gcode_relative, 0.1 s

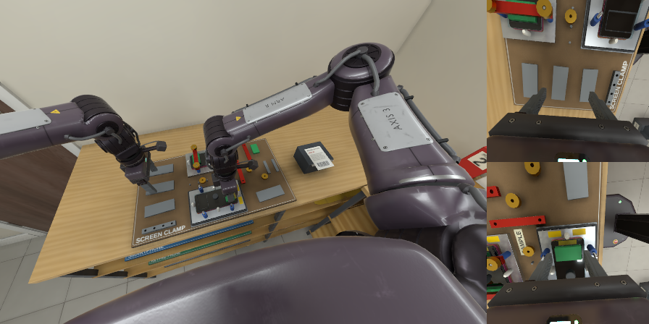R 400 -40 78, 0 0 -100, -100 0 0, 61. L 496 211 119, 0 -1 -100, -100 0 0, 83. Base. Camera 127 -19 626, 57 -16 -81, -27 -96 0

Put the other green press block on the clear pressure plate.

T1 G91 G1 X8.8 Y-7.5 Z12.9 A0.0 B0.0 C0.0 S68.0
